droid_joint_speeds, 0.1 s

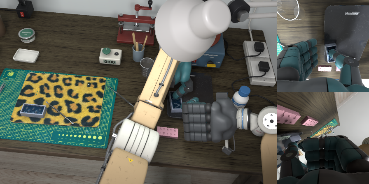R joints 35 3 98 65 -86 -104, 581 61 109, 17 91 -37, -77 36 53, 50, tips 0 -105 175, 43 -29 118, 14 -29 118, -14 -29 118, -43 -29 118. L joints 76 5 44 13 -111 109, 709 91 59, -1 0 -100, 1 -100 0, 40, tips 0 35 180, 43 -31 184, 14 -31 184, -14 -31 184, -43 -31 184. Torso joints 345. Camera 99 169 855, 60 2 -80, 9 -100 4

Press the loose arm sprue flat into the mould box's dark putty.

[0.00, 0.00, 0.00, 0.00, 0.00, 0.00, 0.67, 0.000, 0.000, 0.000, 0.000, 0.000, 0.000, 0.000, 0.000, 0.000, 0.000, 0.000, 0.000, 0.000, 0.000, 0.000, -0.06, 0.00, 0.13, 0.04, -0.04, 0.13, 0.75, 0.000, 0.000, 0.000, 0.000, 0.000, 0.000, 0.000, 0.000, 0.000, 0.000, 0.000, 0.000, 0.000, 0.000, 0.000, 0.000]
